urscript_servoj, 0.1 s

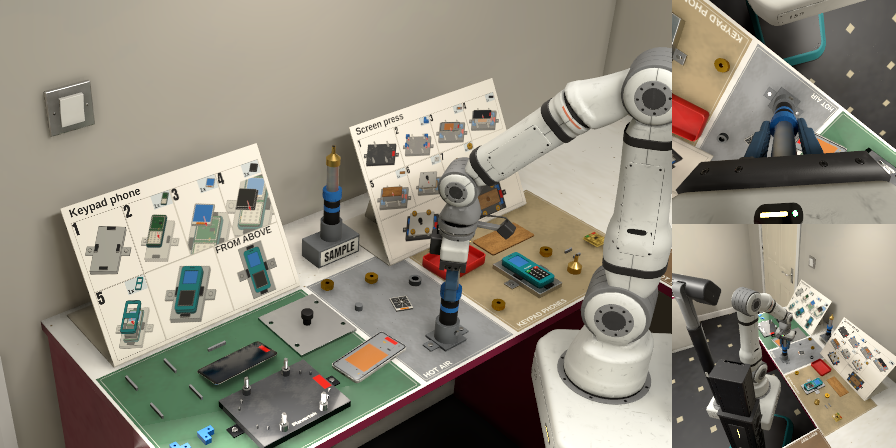R joints 21 -3 139 0 44 168, 337 -108 122, 0 0 -100, 15 99 0, 38. Torso joints 434. Base. Camera 535 1407 1223, 1 -84 -54, -100 -3 3
servoj([0.3707, -0.0609, 2.4347, -0.0031, 0.7717, 2.9245])
rq_move(168)
set_torso([0.434])
set_base([0.000, 0.000, 0.0000])

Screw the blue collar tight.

servoj([0.3704, -0.0636, 2.4320, -0.0037, 0.7778, 2.9261])
rq_move(133)
